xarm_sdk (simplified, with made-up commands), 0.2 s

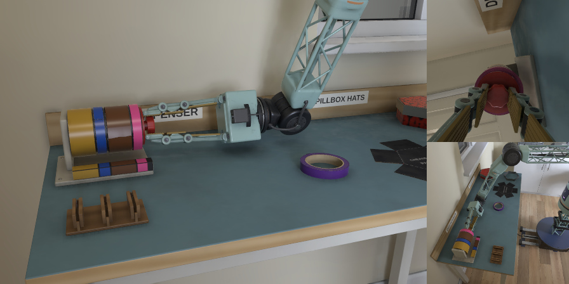R 915 529 82, 0 100 0, -35 0 -94, 38. Camera 52 663 350, 90 -28 -34, -30 -95 0
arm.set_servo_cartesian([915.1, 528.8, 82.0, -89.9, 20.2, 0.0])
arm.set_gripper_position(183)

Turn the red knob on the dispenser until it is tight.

arm.set_servo_cartesian([915.2, 528.7, 82.0, -89.8, 20.1, 0.0])
arm.set_gripper_position(243)
